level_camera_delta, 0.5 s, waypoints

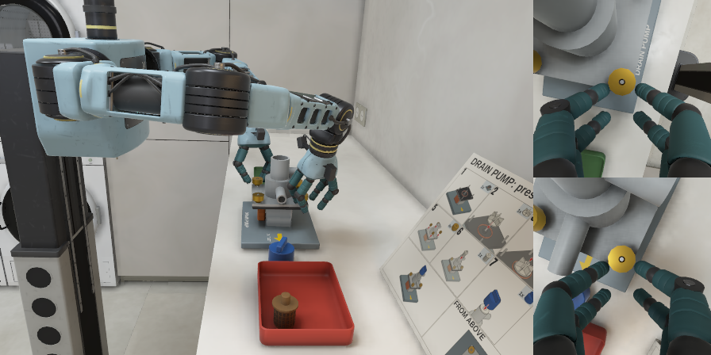R 111 356 847, -11 97 23, 89 0 45, 26, tips 18 -21 131, 19 21 131, -19 21 131, -19 -21 131. L -18 357 1001, 6 97 -25, -97 0 -24, 27, tips 19 22 131, 19 -21 131, -19 -21 131, -19 21 131. Base. Camera 463, 1 34 94, 100 -4 0

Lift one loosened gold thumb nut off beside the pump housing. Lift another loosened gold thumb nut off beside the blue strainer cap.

R495500508500505500501t500499500i500500500m500500500r500500500 L504500492500506500499i500500500m500501500r500500500 B500500500
